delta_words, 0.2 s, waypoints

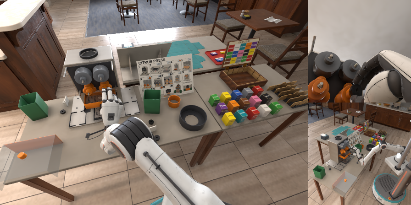R -281 598 616, -28 0 96, 31 -95 9, 24, tips 21 42 176, 34 89 178, 9 86 177, -15 61 79, -31 60 72. Base. Camera 827, 0 74 67, 100 0 0

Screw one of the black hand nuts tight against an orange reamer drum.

R down 1 tipnear 8 cw 1 tipleft 27 close 15t504529490i497483494m500487494r500500500l501499500 B500500500
